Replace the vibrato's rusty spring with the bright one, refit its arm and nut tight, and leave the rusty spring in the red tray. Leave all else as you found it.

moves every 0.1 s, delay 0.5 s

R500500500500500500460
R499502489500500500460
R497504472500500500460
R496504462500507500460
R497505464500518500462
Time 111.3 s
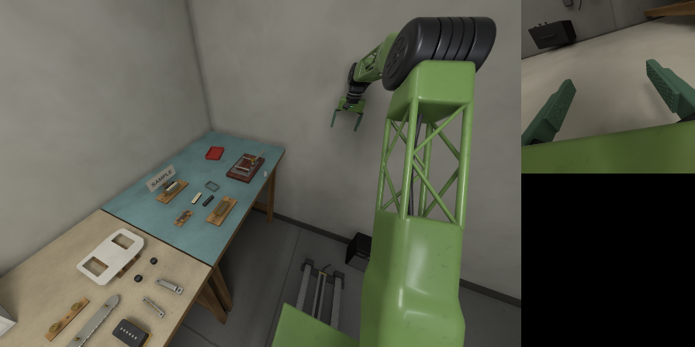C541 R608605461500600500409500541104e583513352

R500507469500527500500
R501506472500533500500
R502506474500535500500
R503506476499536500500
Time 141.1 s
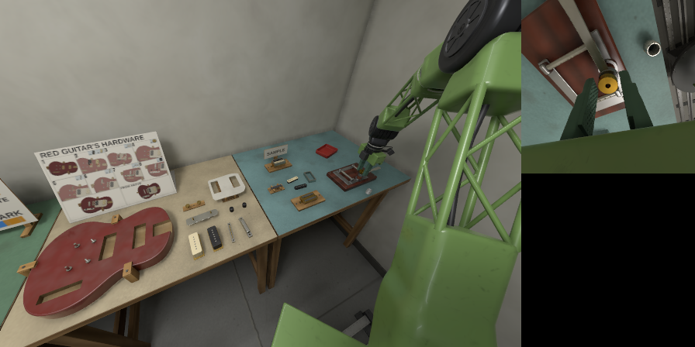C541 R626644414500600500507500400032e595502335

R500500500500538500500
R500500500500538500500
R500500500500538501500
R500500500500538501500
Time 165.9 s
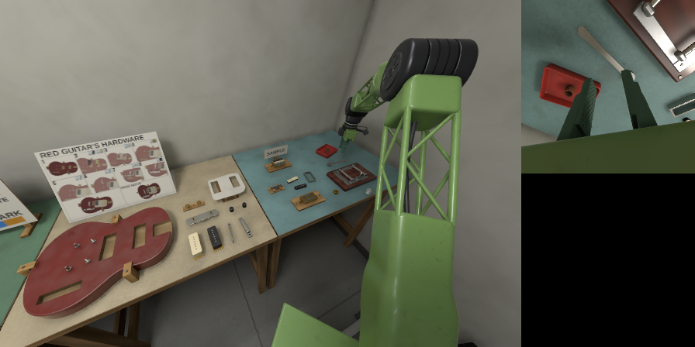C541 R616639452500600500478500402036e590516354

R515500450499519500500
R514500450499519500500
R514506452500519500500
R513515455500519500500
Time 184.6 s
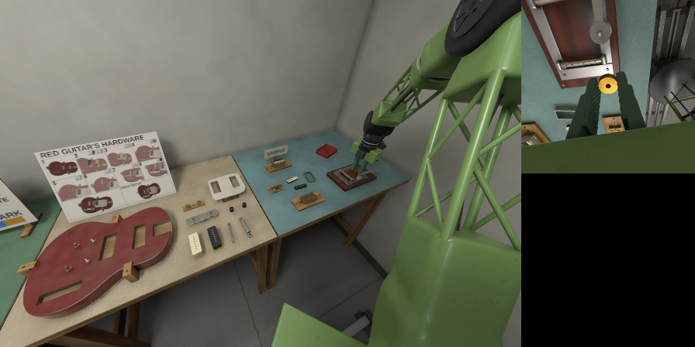C541 R618637410499600500553500415024e591497330

hold
R500500500
hold
R499502500
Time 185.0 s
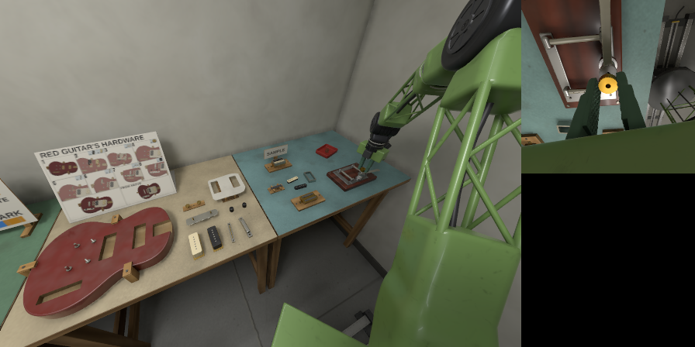C541 R626641414500600499556500417024e594501334

R500505500
R500506500
R500505500
R500505500
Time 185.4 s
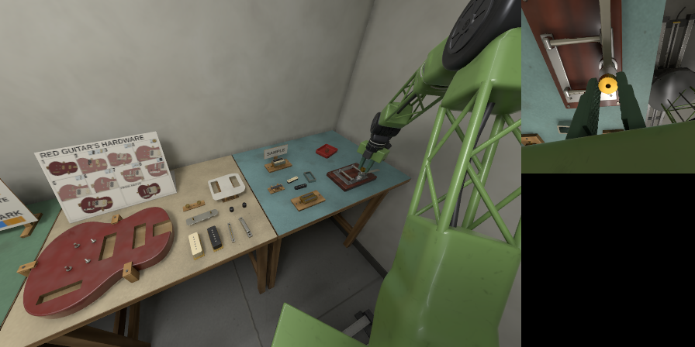C541 R626641414500600500556500417024e595501333

R500505500500501500500
R500503500500505500500
R500502500500511500500
R500502500500522500500
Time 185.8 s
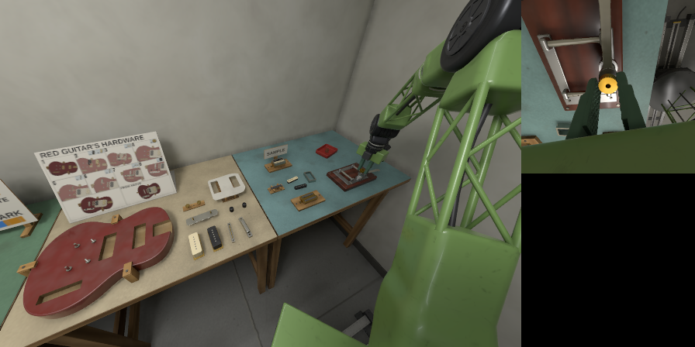C541 R626643414500600500556500417024e595502334

R500502500500533500500
R500502500500538500500
R500502500500539500500
R500502500500539500500
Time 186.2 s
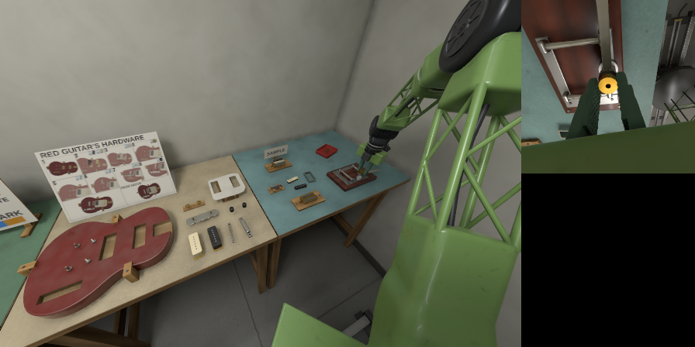C541 R626644414500600500549500413024e595502335

R500502500500539500500
R499502500500539500500
R499502500500540500500
R499502500500540501500
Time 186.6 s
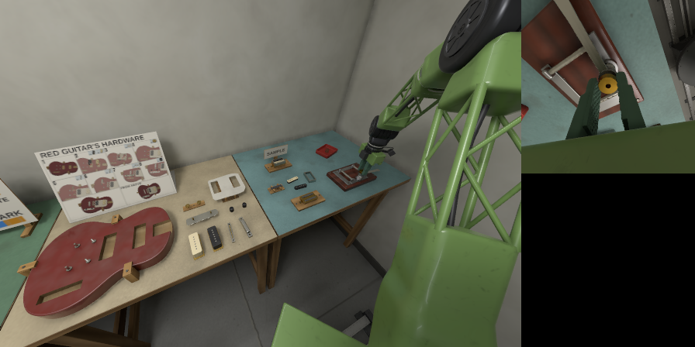C541 R626644414500600500498500400024e595502335

R499502500500539501500
R499502500500539500500
R499502500500539500500
R499502500500539500500
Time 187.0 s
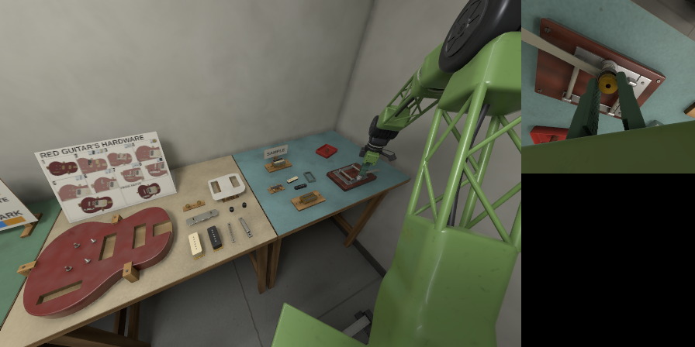C541 R626644414500600500443500418024e595502335

R499502500500539500500
R499502500500539501500
R499502500500539501500
R499502500500539500500
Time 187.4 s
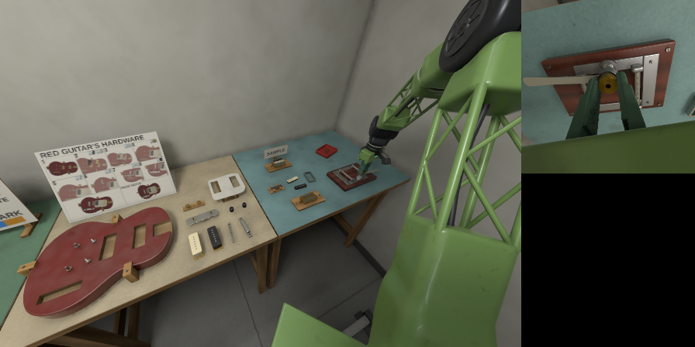C541 R626644414500600500407500463024e595502335

R499502500500539500500
R499502500500539501500
R499502500500539500500
R499502500500539500500
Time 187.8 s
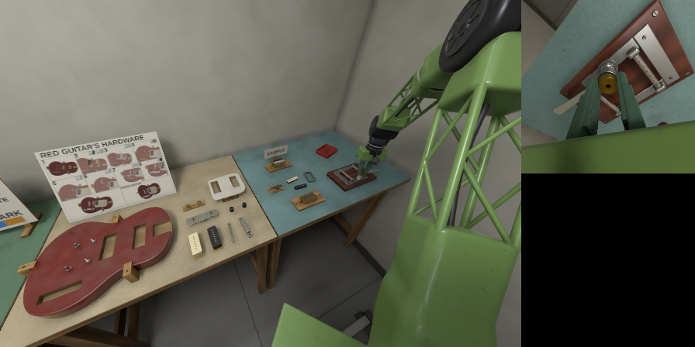C541 R626644414500600500402500520024e595502335

R499502501500540501500
R499502501500540501500
R499502501500539500500
R499502501500539500500
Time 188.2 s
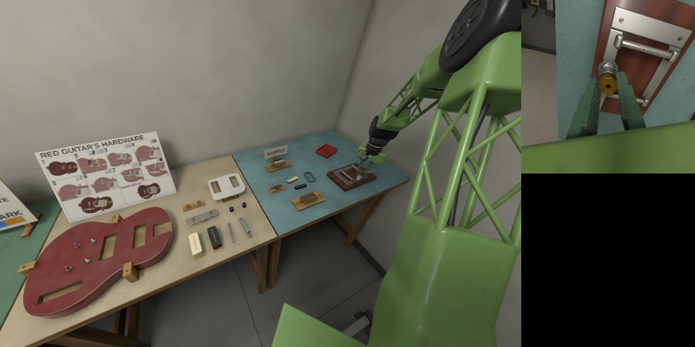C541 R626644414500600500429500571024e595502335

R499502501500539500500
R499502501500539500500
R499502501500539500500
R500502501500539500500
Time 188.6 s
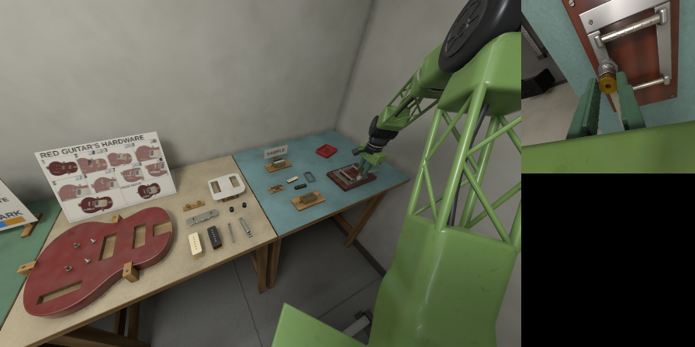C541 R626644414500600500480500598024e595502335

R500502501500539500500
R500502501500539500500
R500502501501539500500
R500502501501539500500
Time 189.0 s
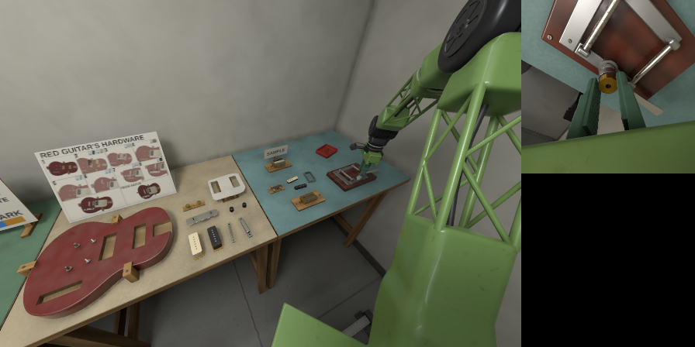C541 R625644414500600500538500593024e595502335

R500502501500537500500
R500502501500523500500
R500502501500508500500
R500501501500502500500
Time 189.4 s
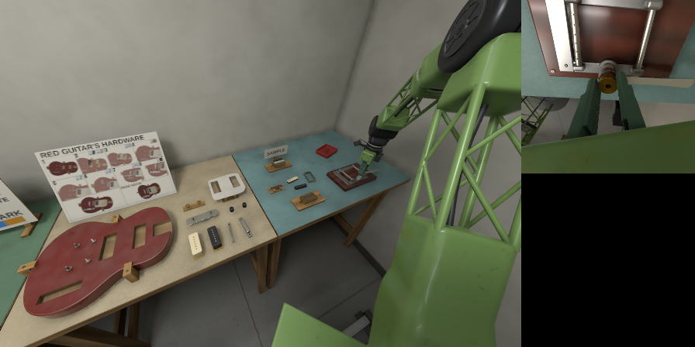C541 R626644414500600500582500557024e595502335

hold
R500502501500500500510
R500502501500500500509
hold
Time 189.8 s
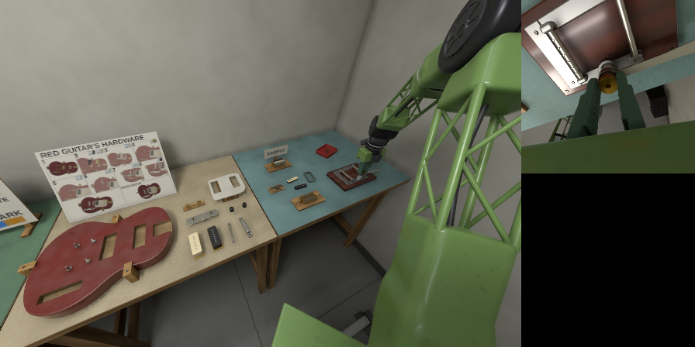C541 R626644414500600500597500525024e595502335

hold
R500499500500497500500
R500500500500484500500
R500500499500469500500
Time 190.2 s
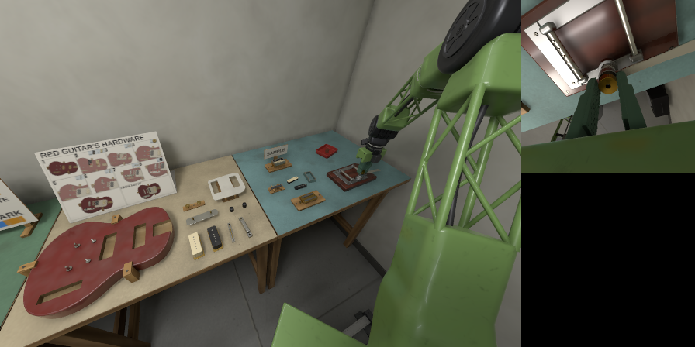C541 R626645414500600500597500525033e595502336

R500500500500462500500
R500500500500461500500
R500500500500461500500
R500500500500461501500
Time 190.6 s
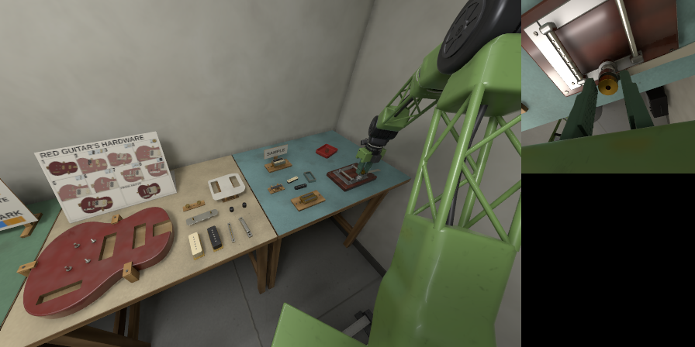C541 R626644414500600500594500535033e595502336

R500500500500461501500
R500500500500461500500
R499499500500461500500
R500500500500461500500
